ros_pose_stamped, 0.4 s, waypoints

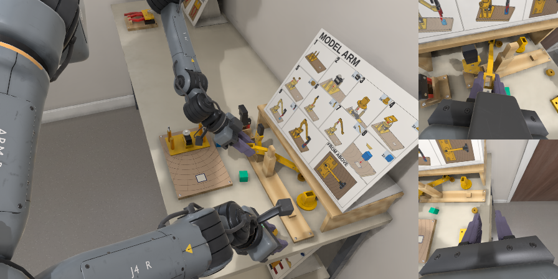R 376 -407 156, 63 12 -77, 19 -98 0, 32. L 461 -83 78, 67 -33 -66, -45 -89 -1, 22. Base. Camera 140 -680 793, 21 67 -71, 95 -30 1
right_pose: {position: {x: 0.3758, y: -0.4065, z: 0.1558}, orientation: {x: -0.936, y: -0.090, z: -0.338, w: 0.033}}
right_gripper: {position: 0.0320}
left_pose: {position: {x: 0.4615, y: -0.0831, z: 0.0782}, orientation: {x: 0.887, y: -0.211, z: 0.399, w: 0.092}}
left_gripper: {position: 0.0221}
base: {forward: 0.0000, left: 0.0000, turn_left: 0.000}

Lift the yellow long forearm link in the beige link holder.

right_pose: {position: {x: 0.3754, y: -0.4067, z: 0.1558}, orientation: {x: -0.936, y: -0.090, z: -0.338, w: 0.033}}
left_pose: {position: {x: 0.4396, y: -0.0826, z: 0.0907}, orientation: {x: 0.900, y: -0.150, z: 0.404, w: 0.070}}
left_gripper: {position: 0.0002}
base: {forward: 0.0000, left: 0.0001, turn_left: 0.000}
